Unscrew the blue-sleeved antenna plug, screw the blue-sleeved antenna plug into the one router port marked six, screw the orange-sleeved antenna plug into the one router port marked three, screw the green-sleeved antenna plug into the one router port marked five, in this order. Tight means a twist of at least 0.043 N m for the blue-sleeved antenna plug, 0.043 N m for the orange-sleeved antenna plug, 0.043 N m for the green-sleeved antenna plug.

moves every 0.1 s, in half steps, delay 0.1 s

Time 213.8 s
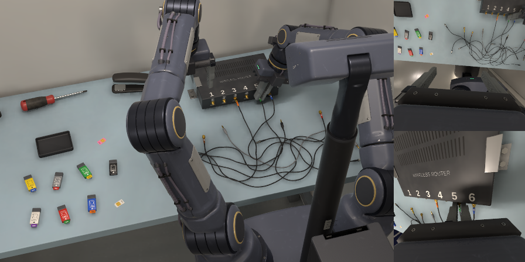C548 R547854597458590490587543522007e607760546 L495776530500600500597500524110e484721452

hold
R502498499
hold
R502498499499500498510
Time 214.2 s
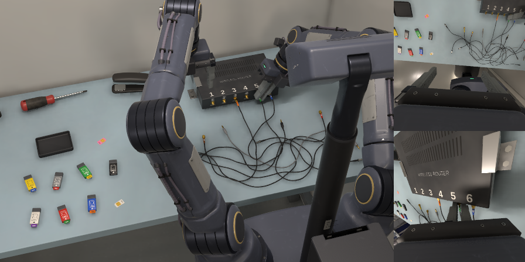C548 R547854597452587488584550521007e609761547 L495776530500600500597500524110e484721452

R502498499499500498509
R501498497501500496500
R501500497503500484500
R501500496508500472500
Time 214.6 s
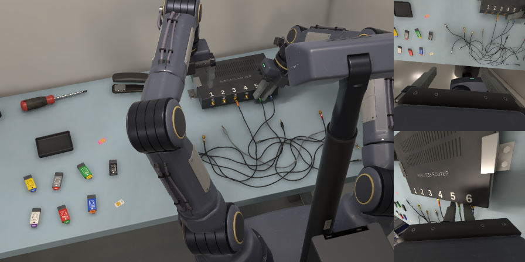C548 R547854597454588488585548521016e607760546 L495776530500600500597500524110e484721452

R501498497510500465500
R501498497511500461500
R502500499510500459500
R502500499510500459500
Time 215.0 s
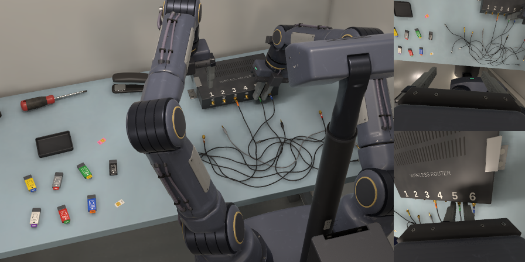C548 R548854597477597494594523524016e593756542 L495776530500600500597500524110e484721452

R502498499511500461500
R503498497511500461500
R502498499510500459500
R502500499510500459500
